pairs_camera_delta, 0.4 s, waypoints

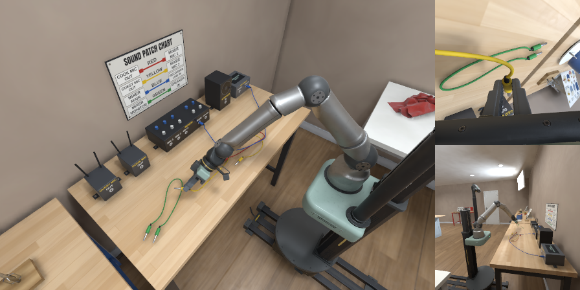R -125 170 897, -67 71 23, 1 31 -95, 12. Base. Camera 878, 1 -67 -74

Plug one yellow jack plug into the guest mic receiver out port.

position x=-49 y=+33 z=-47 rotation rx=-7.2 ry=+11.6 rz=+9.0 grip=-12 | base forward=+0 left=+0 turn_left=+0.0
